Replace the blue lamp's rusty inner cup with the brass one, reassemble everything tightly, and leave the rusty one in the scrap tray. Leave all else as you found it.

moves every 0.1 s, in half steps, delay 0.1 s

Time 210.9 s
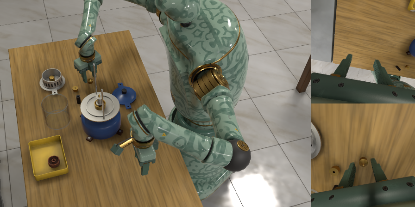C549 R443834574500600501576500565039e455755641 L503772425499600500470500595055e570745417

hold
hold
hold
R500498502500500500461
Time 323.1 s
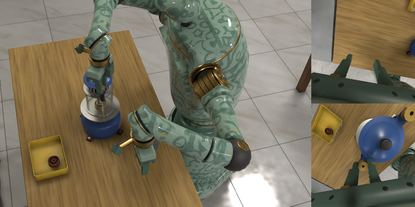C549 R467767498500600500544500590022e474715570 L503772425499600500470500595055e570745417

R502502500500606500500
R502502500500604500500
R502502500500602500500
R502502500500604500500
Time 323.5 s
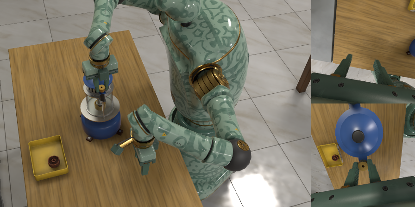C549 R467767498500600500595500530022e474715570 L503772425499600500470500595055e570745417

R502502500500604500500
R502502500500606500500
R502502500500606500500e506494499
R502502500500606500500
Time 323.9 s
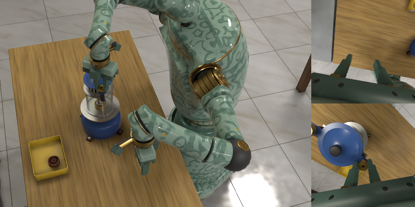C549 R467767498500600500588500452022e474714570 L503772425499600500470500595055e570745417

R502502500500606500500
R502502500500604500500
R502502500500604500500
R502502500500604500500
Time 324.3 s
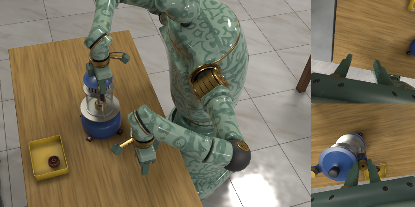C549 R467767498500600500526500404022e476713570 L503772425499600500470500595055e570745417

R502502500500606500500
R502502500500604500500
R502502500500604500500
R502502502500604500500
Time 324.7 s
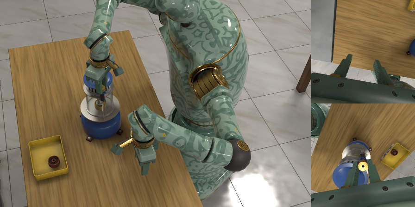C549 R467767498500600500448500414022e476712570 L503772425499600500470500595055e570745417

R502502502500604500500
R502500502500604500500
R502500502500604500500
R502500502500604500500
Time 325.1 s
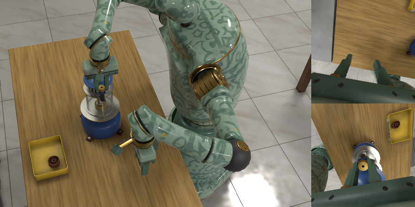C549 R467767498500600500402500478022e477711570 L503772425499600500470500595055e570745417

R502500502500596500513
R502500502500560500500
R502498500500522500500
hold
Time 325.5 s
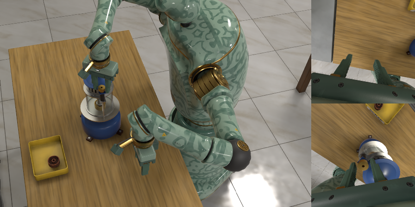C549 R467767498500600500406500534035e478710570 L503772425499600500470500595055e570745417

hold
hold
R500498502500454500500
R500500502500408500500
R500500500500396500500
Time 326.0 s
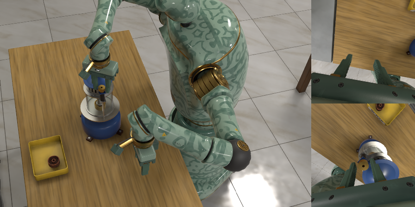C549 R467767498500600500402500520035e478711570 L503772425499600500470500595055e570745417

R502500500500394500500
R502498500500394500500
R500498502500394500500
R502498502500394500500
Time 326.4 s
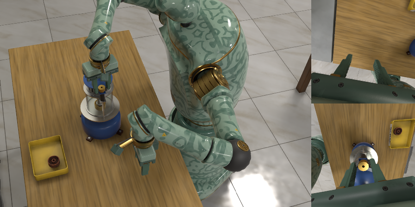C549 R467767498500600500418500443035e477712570 L503772425499600500470500595055e570745417

R502500500500394500500
R500500500500394500500
R500500500500392500500
R502498502500392500500
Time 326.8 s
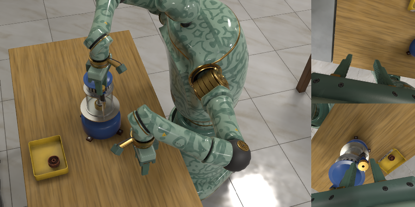C549 R467767498500600500485500401035e476713570 L503772425499600500470500595055e570745417

R502498502498394500500
R502500500498394500500
R502500500500394500500
R502498500500394500500
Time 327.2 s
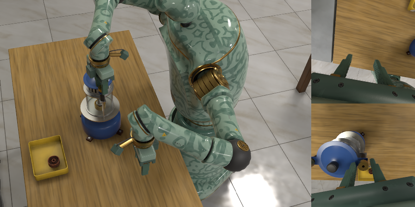C549 R467767498500600500563500422035e475714570 L503772425499600500470500595055e570745417

R500498500500394500500
R500500500500394500500
R502500500500394500500
R502498502500394500500
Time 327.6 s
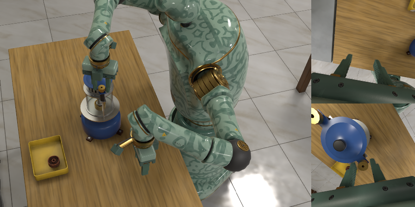C549 R467767498500600500600500492035e474715570 L503772425499600500470500595055e570745417

R500498502500394500500
R500500500500394500500
R502500500500394500500
R502498500500394498500
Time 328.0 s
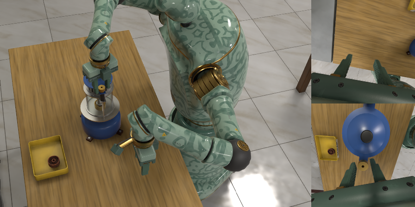C549 R467767498500600500574500567035e474715570 L503772425499600500470500595055e570745417

R500498502500396498500
R500498500498394500500
R502498500498394500500
R502500502500394500500
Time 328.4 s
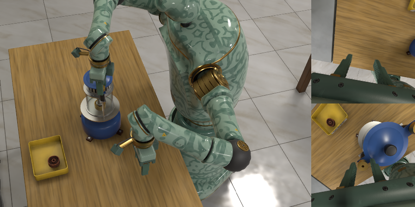C549 R467767498500600500502500600035e474716570 L503772425499600500470500595055e570745417

R500500502500402500500
R500500500500438500500
hold
hold
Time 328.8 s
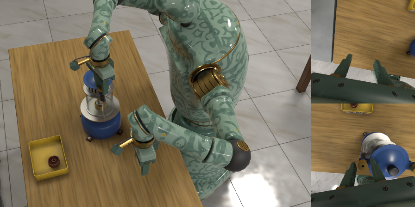C549 R467767498500600500439500579035e473716570 L503772425499600500470500595055e570745417

R502498502500500500465
hold
hold
hold
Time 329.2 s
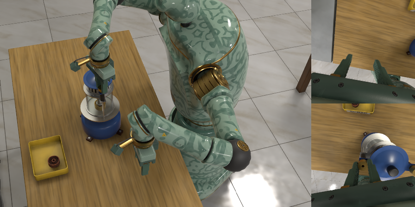C549 R467767498500600500438500578022e473716570 L503772425499600500470500595055e570745417

R500498500500508500500
R500498500500546500500
R500498500500586500500
R500498500500604500500
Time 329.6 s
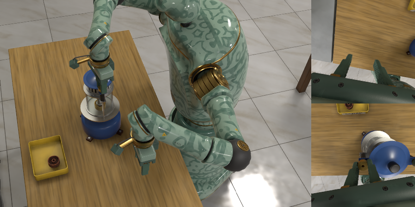C549 R467767498500600500459500591022e473716570 L503772425499600500470500595055e570745417

R500498502500606500500
R500498502500606500500
R500498502502606500500
R502498502502608500500
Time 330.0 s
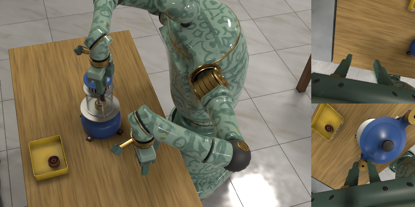C549 R467767498500600500538500593022e473716571 L503772425499600500470500595055e570745417

R502498502502608500500
R502498502502608500500
R502498502502604500500e508492499
R502498502502606500500
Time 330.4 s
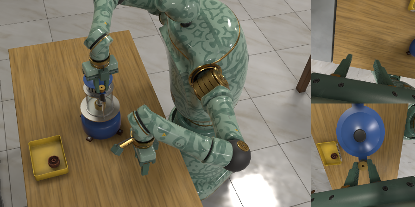C549 R467767498500600499594500534022e474715570 L503772425499600500470500595055e570745417

R502498502502606500500
R502498502502606498500
R502498502500604498500
R504498503500606500500
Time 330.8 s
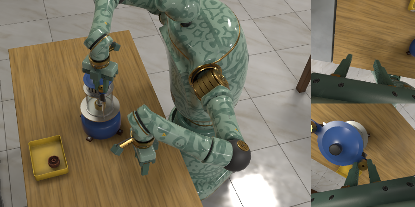C549 R467768498500600500589500455022e475714570 L503772425499600500470500595055e570745417

R504498503500606498500
R504498503500606498500
R504498503500608498500
R504498503500606500500
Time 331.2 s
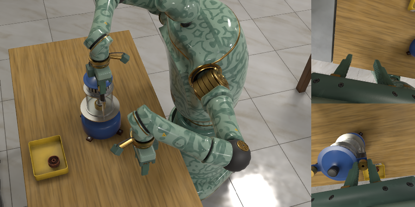C549 R467768498500600500529500404022e475713570 L503772425499600500470500595055e570745417

R504498503500608500500
R504498501500606500500
R504498501500606500500
R504498501500606500500
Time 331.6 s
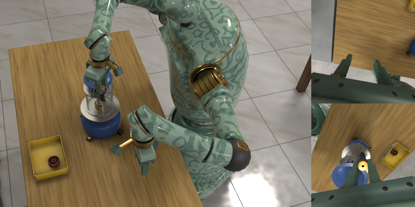C549 R467768498500600500449500414022e476713570 L503772425499600500470500595055e570745417

R504498501500604500500
R504498501500606500500
R502498500500608500500
R502498500500606500500e513488498
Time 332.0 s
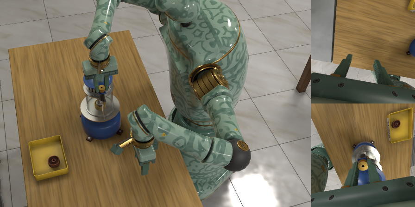C549 R467768498500600500402500479022e477712570 L503772425499600500470500595055e570745417

R502498500500598500514
R502498500500562500500
hold
hold
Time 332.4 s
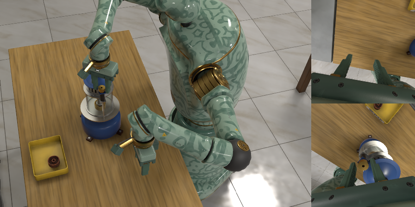C549 R467768498500600500407500536036e479710570 L503772425499600500470500595055e570745417

hold
hold
R500498500500454500500
R500498500500410500500
R502498502500396500500
